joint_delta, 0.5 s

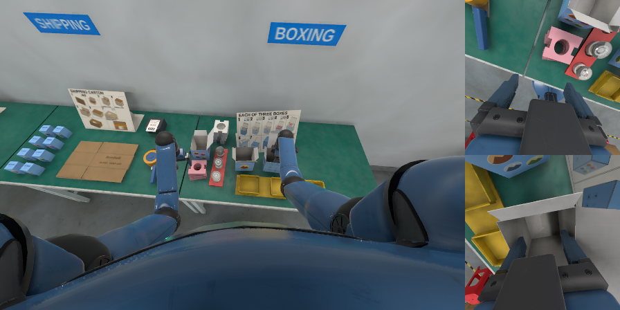R joints 15 23 59 0 -81 -89, 547 -341 118, 0 0 -100, 96 -27 0, 72. L joints 1 12 95 0 -108 -1, 508 224 237, 0 0 -100, 0 -100 0, 94. Torso joints 831. Base. Camera 97 -8 990, 50 -6 -87, -12 -99 0

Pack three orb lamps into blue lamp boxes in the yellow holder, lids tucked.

R504464629495408489507 L500499501500500500500
